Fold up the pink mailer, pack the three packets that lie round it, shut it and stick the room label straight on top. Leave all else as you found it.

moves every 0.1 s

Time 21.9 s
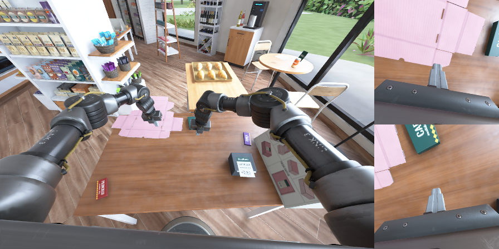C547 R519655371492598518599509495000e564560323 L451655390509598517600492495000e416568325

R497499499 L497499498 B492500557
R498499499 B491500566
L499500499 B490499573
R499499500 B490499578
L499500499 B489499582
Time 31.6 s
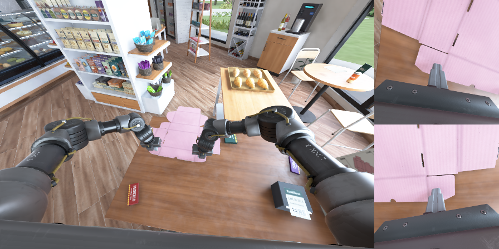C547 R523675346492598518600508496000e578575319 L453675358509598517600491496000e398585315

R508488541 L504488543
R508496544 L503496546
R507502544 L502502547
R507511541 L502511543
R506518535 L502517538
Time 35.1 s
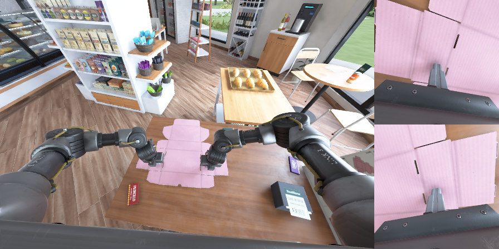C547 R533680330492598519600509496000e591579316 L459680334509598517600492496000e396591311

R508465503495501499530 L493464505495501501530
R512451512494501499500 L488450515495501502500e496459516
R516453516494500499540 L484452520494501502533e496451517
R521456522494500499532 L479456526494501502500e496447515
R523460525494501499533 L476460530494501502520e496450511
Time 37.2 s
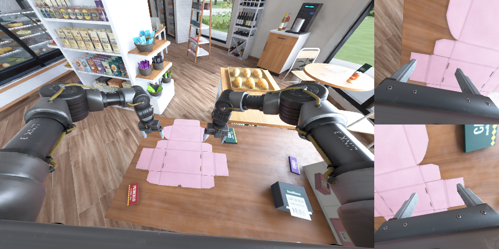C547 R542653356495600500600505492096e585557321 L452652363504600499600496492097e411559326

R479546512501500500510 L525546510500500499510
R487550508 L516550505
R492550505 L510550503
R496539503 L505540502
R497525501 L502526501
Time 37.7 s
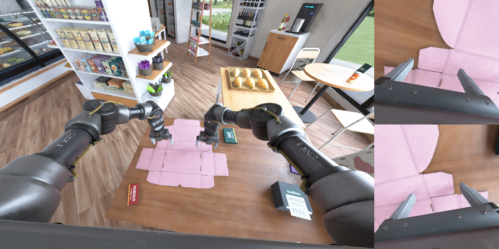C547 R534677361495600500600505492110e569575320 L462677367505600498600495492110e427575326

R498512500 L501512500
R499507499 L501506499
L501503499
hold
hold
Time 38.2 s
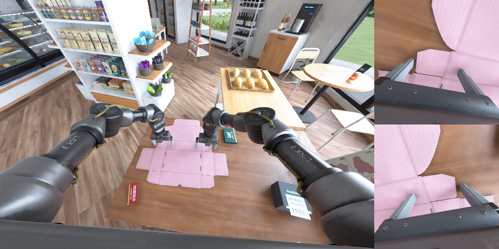C547 R534680362496600501600504492110e566577320 L462680368505600500600495492110e429578327

R497502499 L503502499
R494501500 L505501499
R491501500 L508501499
R490501500 L509501499
R493500500 L507499499
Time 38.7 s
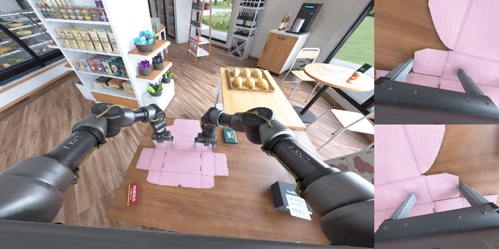C547 R532680362496600500600504492110e564577319 L464680367504600499600496492110e431578327

R496497500 L505497499
R495494500500500502500 L505493499500501498500
R495490500 L506490500
R494486500 L507485500
R492481500 L509481499
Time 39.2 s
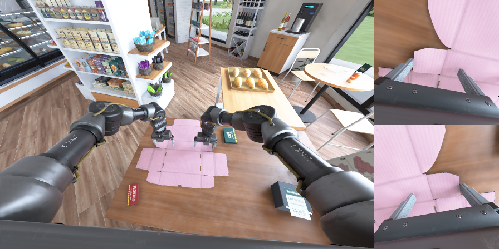C547 R531678362496600500600504492110e565575320 L464678367504600499600496491110e429575327

R488477501500500503500 L512477498500500497500
R484475501500500504482 L516476498500500496482
R483476501501500505500 L517477498499500495500
R484479501501500507460 L516479499499501494460e494486501
R486484501500500509500 L517484499499501491500e490490500
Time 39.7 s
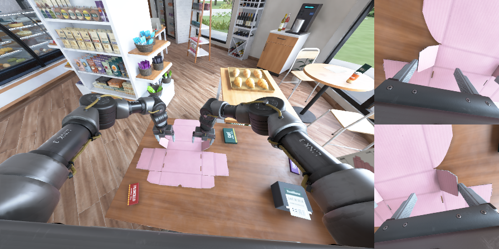C547 R527666363493600501599507491104e569567322 L469666367506600499599494492091e427568329

R485490501500499511460 L517491499499501489464
R488504501500499511466 L512505499498500488500
R490516501501500511469 L508516499498500488480
R489521501500500511500 L508520499499500489500
R488523501500500510500 L511522499499500491500
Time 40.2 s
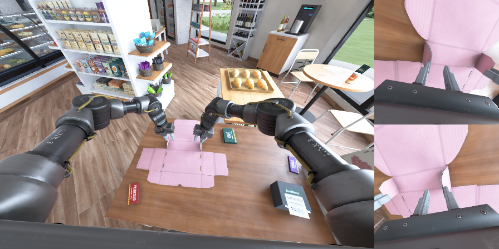C547 R520663365475597504596525492034e575569323 L476663368525597499596475491035e422570330

R486526501499500508500 L514526499498500492500
R486528501499500506500 L521517502499500492500
R480514503501500506500 L521512499499500495500
R483513500 L517512496
R488514498 L511513497
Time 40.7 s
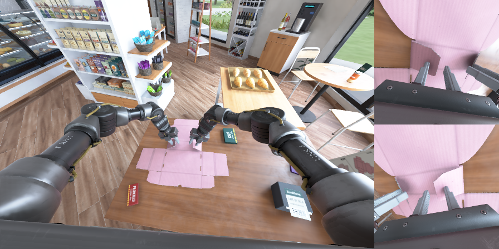C547 R512672363466594503594534492036e570577319 L484672365534594496594466492037e425577326

R493515500 L506516499
R497513502 L503513501
R499509501 L501508501
L500503500
R500501500 L500501499
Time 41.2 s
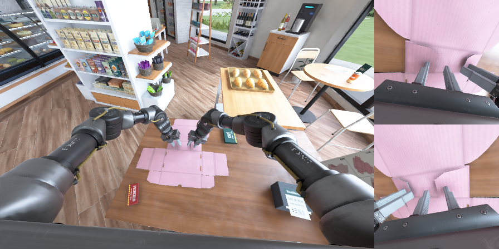C547 R510677364466594503594535492036e566581318 L486677366534594497594466492036e429581326

R502493500 L498494500
R504484499 L496484500
R511475499500500497500 L489475501501500503500
R518471497499500494500e515472507 L483470501501500506500
R525466498499500491500 L475466502501500509500
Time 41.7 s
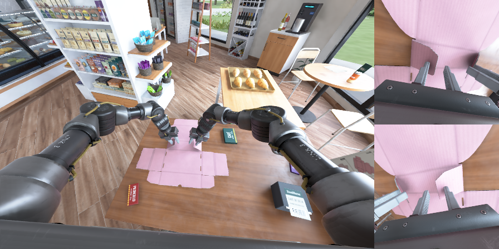C547 R512670363468595503594532492036e572574320 L483670365532595497594468492037e423574326

R528467498499500489500 L472466503500500510500
R520477499499500492500 L480477502500500508500
hold
L499500500
R500501500
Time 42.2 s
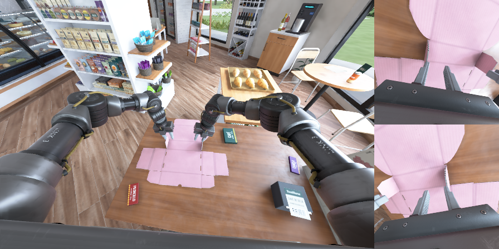C547 R521659363479598502597521492036e575564322 L474659366520598498597479492037e421566328

L500500500
R500500499
hold
hold
R500497480500500499512 L498497480500500501512
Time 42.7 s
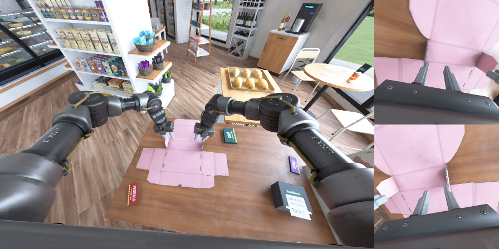C547 R521659363479598502597521492036e575564322 L474659366520598498597479492037e421566328

R500494459500500497525 L495495460500500502524
R501493447500500496500 L491494448501500503500e468496493
R503495446499500496530 L488495447501500504521
R506499446499500496500 L485499448500500504500
R509504448499500496513 L484504451500500504513
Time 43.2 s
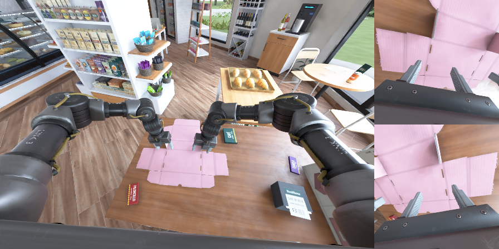C547 R522657340485599502598515492073e586564321 L470657344515599499598485491073e407565325

R511509449499500496500 L482510452500500504500
R512514450499500496513e507509497 L481514453500500504512
R512521453499500496500 L480521456499500504500
R511528458499500496512 L482528462500500503512
R510539468499500496500 L486539471500500503500
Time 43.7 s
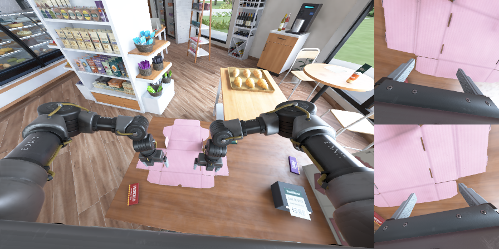C547 R528666316491600501599509491110e589571319 L461666321509600500599491492110e399572320

R507543480499500497500 L491543482500500504500
R503537490499500498500 L496537491
R500525497 L500524497e506513498
R497512500 L503512499
R495505500 L505505499
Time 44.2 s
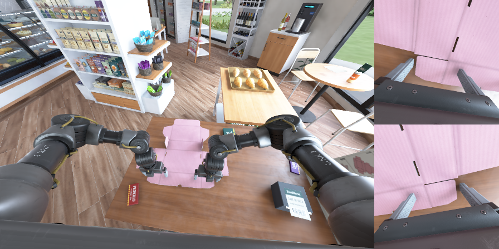C547 R529681310495600500599505491110e586582316 L458681316505600500600495492110e401582317

R492502500 L507502499
R491501501 L509502499
R492500501 L508500500
R494498500 L507498500
R496494500 L505494500
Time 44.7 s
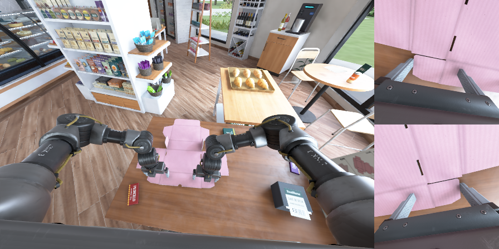C547 R528681310496600500600504491110e584582316 L460681316503600500600497492110e404582318

R496489500 L506490500
R494484500 L506485500
R492481500 L508481499
R488477501 L512477499500500497500
R484475501500500504482 L516475499500500496482
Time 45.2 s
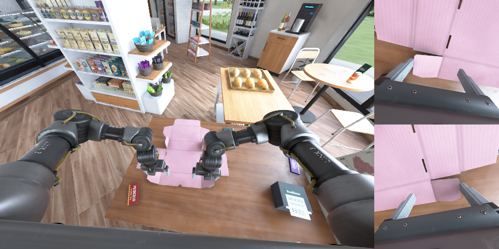C547 R526673310496600500600504491110e583577318 L462674316504600500600496492110e404578320

R483475502501500506500e499482505 L517475499499500495500
R484479502501500507461e504486503 L516478499499500493460
R482484502501499509500 L516483499499500491500
R482490502501499512467 L516490499499500488460
R487504502500500513500 L513504499498501487467
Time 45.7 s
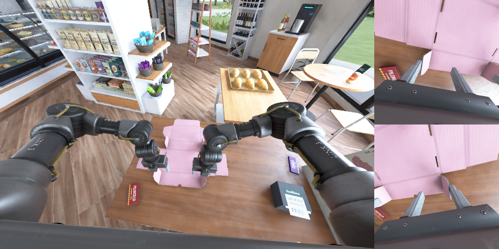C547 R520663311489599501599511492064e584571320 L467663316511599500599489492074e402573322

R491516501500500512480 L511516499498500487470
R491520501500500511500 L511522499499500489500
R488522502500500510500 L514514502499500490500
R487526502500500508500 L519508502499500491500
R488528502500500507500 L522510501499500492500
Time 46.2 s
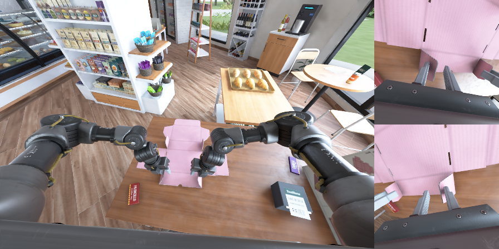C547 R514668312471596502595529492036e592580316 L475669315530595497595470492036e397581316

R482516502 L522512499500500495500
R483514500 L517514497
R487514499 L510515498
R492514500 L505516499
R497512501 L503512500
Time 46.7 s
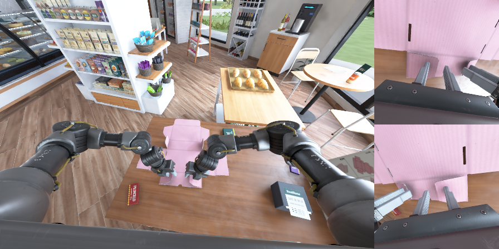C547 R506676312466594502594534492036e588587314 L482676314534594497594466492036e401588315

R500508501 L503507500
R500503500
R500501500 L501502500
R502493500 L500494500
R504484500 L497484500e495487504
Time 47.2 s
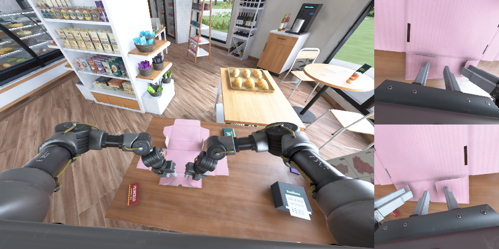C547 R506677312466594503594534492036e587588314 L482677314533594497594466492036e401588315

R510475500500500498500 L490475501500500502500
R517471498500500494500 L483471501500500505500
R525467497499500491500e500463512 L475467501501500509500
R528467497499500489500 L471467502501500511500
R521477499499500492500 L479477502501500508500
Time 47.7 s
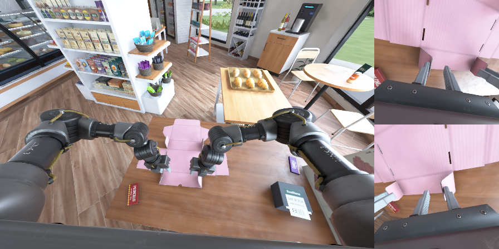C547 R514664311474597502596526492036e589573318 L474664315526597498596474492036e398575319

L491491501500500504500
R502499500
hold
hold
hold
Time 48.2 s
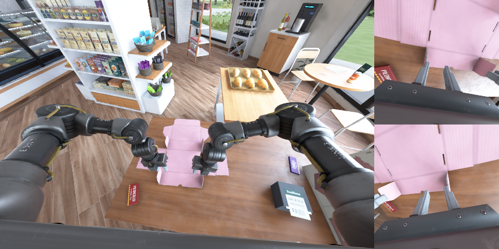C547 R517660311479598501597521492036e589571318 L470660315521598498597479492036e398572319

hold
hold
R517496510500500498515 L486497513500500502515
R534494521500500496529 L471494526500500504530
R544496528500500495500 L462496535500499504500
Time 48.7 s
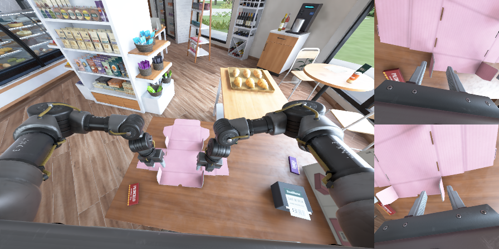C547 R526658316482598502598518492058e593568318 L463658322518598499598482492057e395570318

R543502528499500496530 L463501534500500504531
R542508528499500496500 L463508534500500505500
R542514527500500495516 L464514533501500505516e493495497
R539521525500500495500 L467521531501500505500e499502499
R535528524500500495516 L470527529501500505516
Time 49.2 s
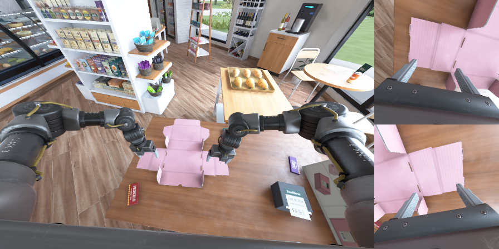C547 R546664330490600500599510492102e604567314 L446665338510599499599490492102e390567316

R527536518500500495500 L477536522501500505500
R519541513500500496500 L483541515501500504500
R510535506500500497500 L492535507500500503500
R502523502 L498523502
R497511500 L504511499
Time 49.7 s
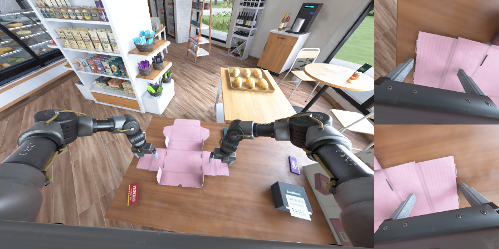C547 R553680334495600500600505492110e602576313 L440680343505600499600495492110e395576316

R495505499 L505505498
R492501500 L508502499
R491501501 L508501499
R493499501 L508500499
R494497501e498495502 L507497499
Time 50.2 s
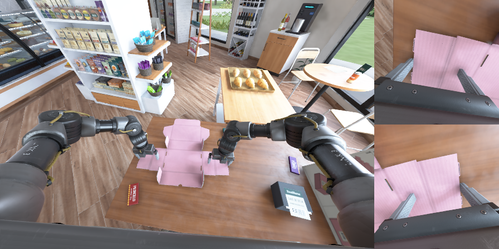C547 R552681334497600500600503492110e600577314 L441681343503600499600497492110e397577317

R494493501 L507493499500500498500
R493489501 L507490500
R492487500 L508488500
R490485500 L510486500
R486484501 L514484499
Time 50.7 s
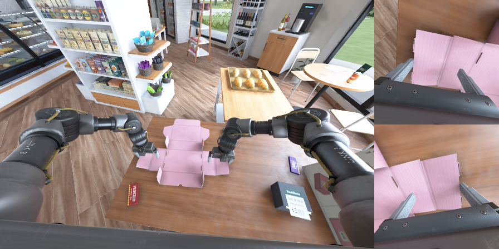C547 R551676334497600500600502492110e600573315 L442676343503600499600497492110e396574318

R483483502 L517482499
R479483502 L522483498
R474484502 L526485498
R469488502 L531489498
R464491503 L535492497
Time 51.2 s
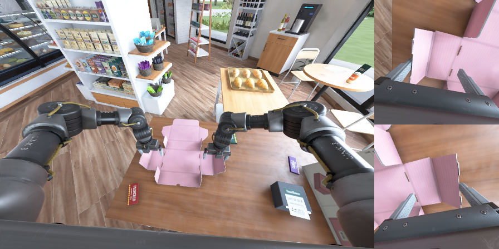C547 R542668335498600500600502492110e594569318 L451668343502600500600498492110e400570321

R465493504 L534494498e517497508
R469494503 L529495498
R494499499 L504499499
R525503497 L473503502
R546504496 L453504503
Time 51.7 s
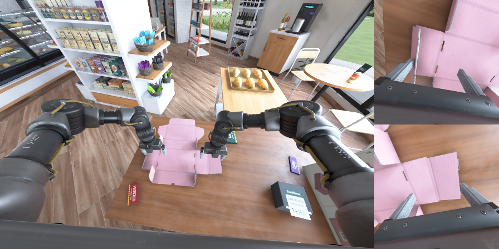C547 R541667335496600500600504492110e592569318 L452667342505600499600495492110e402569322

R546498498500500501485 L454498502501500499485
R529480504501500500500e526481494 L472479496504500500500
R508461514502500499470e505470503 L492461488507500500470
R489456526502500498500e485467510 L511457477509500501500
R480464535501500498477 L518465466509499501471
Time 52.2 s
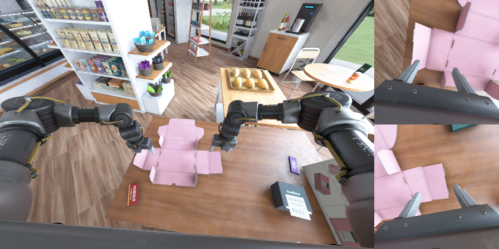C547 R548653342497600503600503492073e601559317 L445653337504599509600497492074e388562316

R474479543501500498500 L525479460509500501500e516485511
R472491547502500498483 L529491457509500501483e531488519
R471505546502500498500 L532504457508500501500e550494525
R471515543502500498484 L531514458508500501484e566506525
R472528536502500498500 L528527464508500501500e574517522
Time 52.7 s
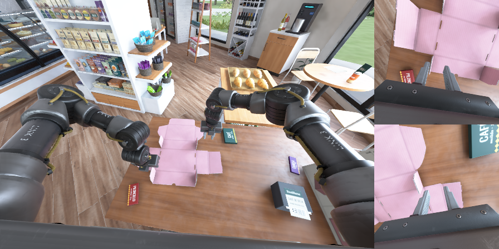C547 R534653364500600504600501492034e577557322 L459653316503597525600499492034e406559325

R476534529503500499500 L523534471508500501500e573526516
R486526516 L514524484505500500500e548519506
L506510493
R500502501 L501500499501500500500
hold
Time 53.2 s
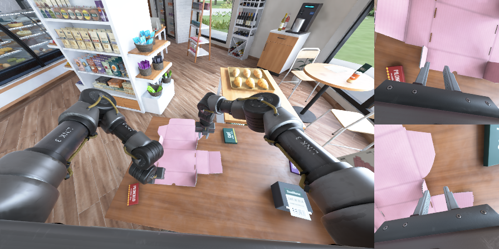C547 R529661369500600506600500492034e563565322 L464661310503595531600500492034e426565329

hold
hold
hold
R492490494500500500512 L502489516498500499494
R484480487499500500525 L506478532496499497489
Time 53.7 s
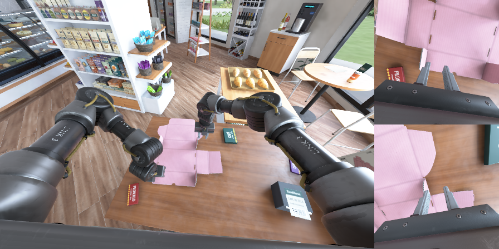C547 R527659368500600507600500492035e562564322 L464659314503596529600499492025e424564329

R482473480499499501500 L511474544496499496500
R486475476498499501531 L514481545495500496494
R495479472498499501500 L520491546495500496500
R503485469498500502515 L524500546496500495494e496497499
R511490467498500502500 L526512543496500495500
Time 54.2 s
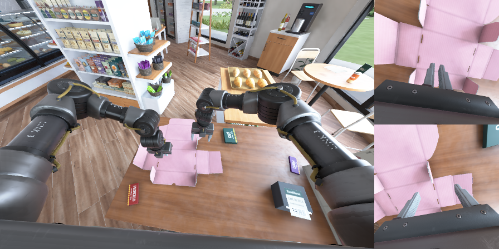C547 R523649355498600504600502493085e571557323 L474654336510597522599492493011e413556327

R516494467498500501513 L525521539496500496497
R519498468498499501500 L523532532496500496500
R521501470497499502512 L519539526496500496494
R523504471 L514547517496500496500
R523505474498500501500 L509548509496500496500
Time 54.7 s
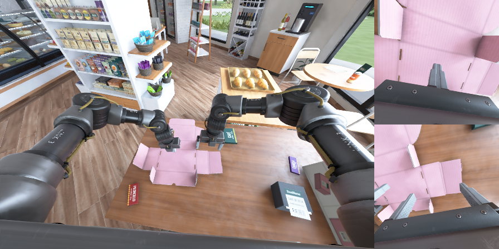C547 R533649340496600502600504494110e587557321 L483671350516598514599485494000e421568327

R515504483 L504540502
R506501493 L500527500
L500513499
L499506499
hold
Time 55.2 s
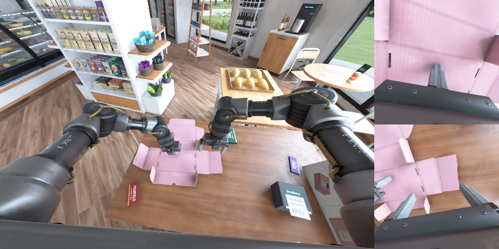C547 R536649337495600501600505494110e593558320 L484680351518598513598483494000e424577326

hold
hold
hold
L506504498
L513504498
L519504497
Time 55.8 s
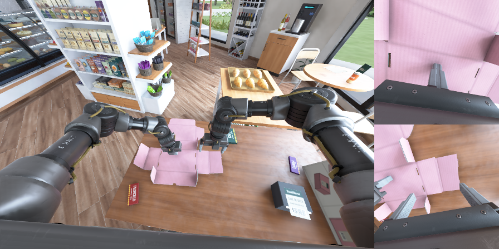C547 R536649337496600501600504494110e593558320 L486680351518598513598483494000e426577327

L520504498e517502501
L518504497e516501501
L513504498
L509504498
hold
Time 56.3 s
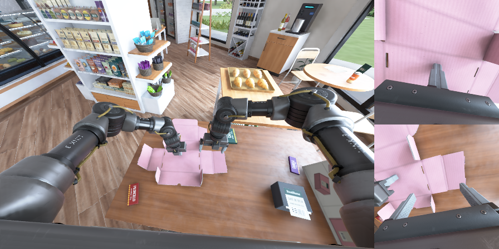C547 R536650337495600501600505494110e592558320 L492680350517598513598483494000e432577327

L504504499
hold
hold
hold
hold
